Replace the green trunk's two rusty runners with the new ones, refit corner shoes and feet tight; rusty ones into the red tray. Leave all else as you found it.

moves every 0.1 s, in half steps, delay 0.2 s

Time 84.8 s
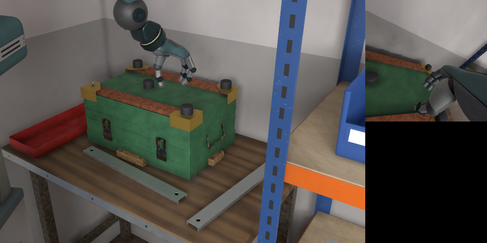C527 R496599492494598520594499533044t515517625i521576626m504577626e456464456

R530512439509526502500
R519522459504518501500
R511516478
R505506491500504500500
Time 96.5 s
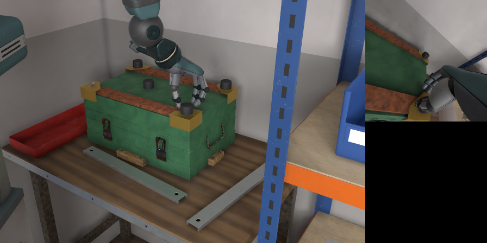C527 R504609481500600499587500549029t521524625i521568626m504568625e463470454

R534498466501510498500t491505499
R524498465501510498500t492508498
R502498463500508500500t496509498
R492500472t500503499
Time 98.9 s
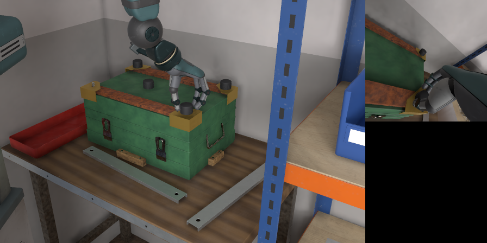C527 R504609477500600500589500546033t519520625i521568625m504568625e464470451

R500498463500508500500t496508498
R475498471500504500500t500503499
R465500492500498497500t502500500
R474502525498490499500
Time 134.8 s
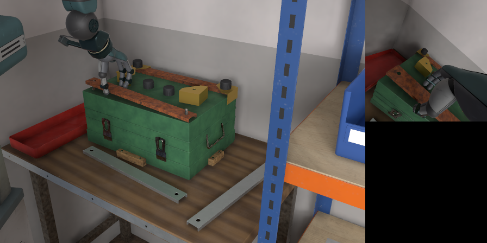C527 R452610514495600504559500581051t515514624i521580625m504579625e437470480

R509502492498500499500
R525504482495500496500
R540504471495500493500
R548504465495500491500
R551506462494500492500
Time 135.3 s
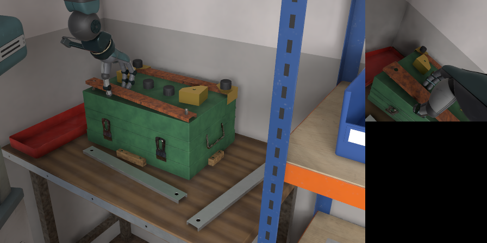C527 R457611511498600502559500581051t515514624i521580625m504579625e440471479

R552506463492500491500
R550506466494500492500
R540504471495500493500
R527504481497500495500
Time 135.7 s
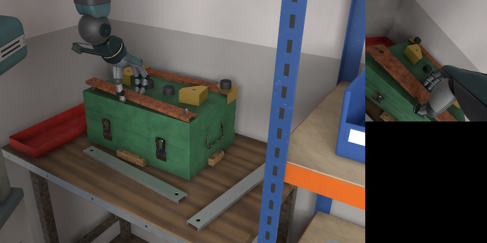C527 R467612503504600497559500581051t515514624i521580625m504579625e447472474

R513502490
hold
hold
hold
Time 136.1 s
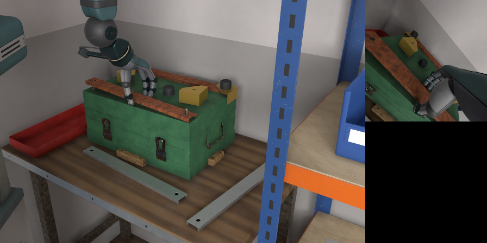C527 R471613501506600496559500581051t515514624i521580625m504579625e449472473

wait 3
R498500499
R500500497t500505500i500495500m500496500
hold
Rt500505500i500495500m500496500
Rt500504500i500495500m500496500
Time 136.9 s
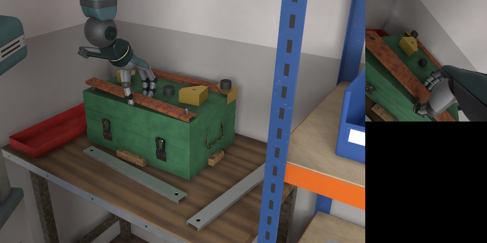C527 R471613500507600495559500581044t515517624i521576626m504576625e449472473

Rt500504500i500495500m500496500
Rt500504500i500495500m500496500
Rt500504500i500495500m500496501
Rt500499500i500497500m500496501
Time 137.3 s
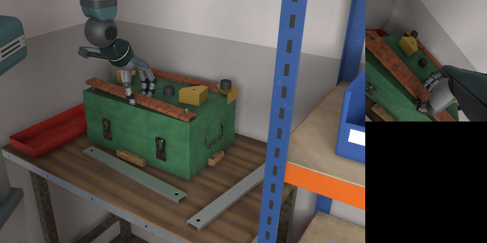C527 R471613500507600495559500581035t515521625i521570626m504572625e449472473

Ri499500500m500495500
Rt500506499i499495499m500498499
Rt502519496i499489497m500496498
Rt503529492i500483495m500493497
Rt503531490i500481494m500491497
Ri499480494
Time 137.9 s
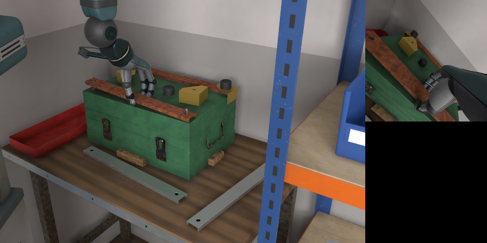C527 R471613500507600495559500581031t515523624i521568625m504569625e449472473

hold
hold
Ri500480493
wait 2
R500494500
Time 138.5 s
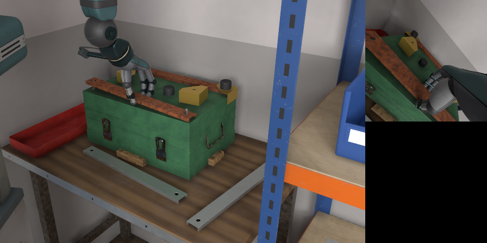C527 R471613501507600496559500581030t515523624i521568626m504569625e449472473

R500488500
R500484500
R500484500
R500484500
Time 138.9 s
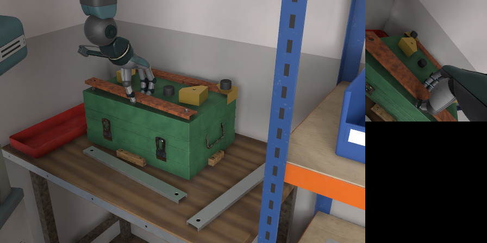C527 R471611500507600496559500581030t515523624i522568626m504569625e448470472

R498484499
R498482499
R500482500
R500472500
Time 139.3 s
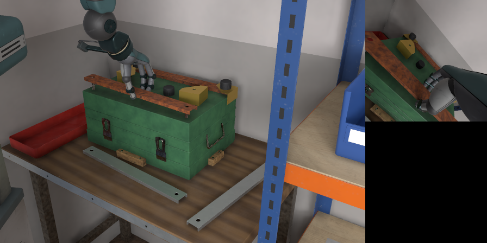C527 R471608500507600495559500581030t515523624i522568626m504569625e447467470

R500460500
R499454502
R499456502
R500472500
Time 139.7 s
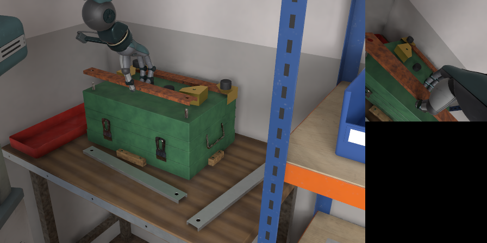C527 R471601500507600496559500581030t515523624i522568626m504569625e444461467

hold
hold
hold
R484494516491490505500
R469490531481480510500
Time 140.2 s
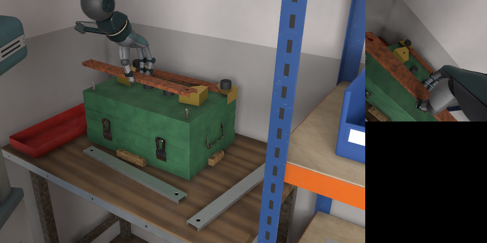C527 R471597500507600495559500581030t515523624i522568626m504569625e442458465

R460486542477474512500
R458486543475472511500
R460486542477472509500
R457488542478470508500
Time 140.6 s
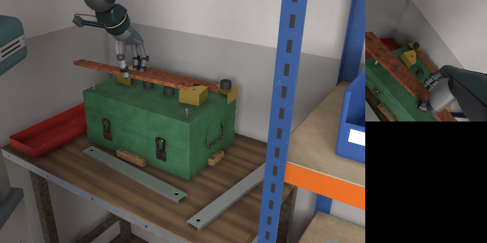C527 R464595506502599483547514587030t515523624i522568626m504569625e436455467

R454490542479470506500
R451492543482468503500
R452494541485466503500
R454496539486466501500
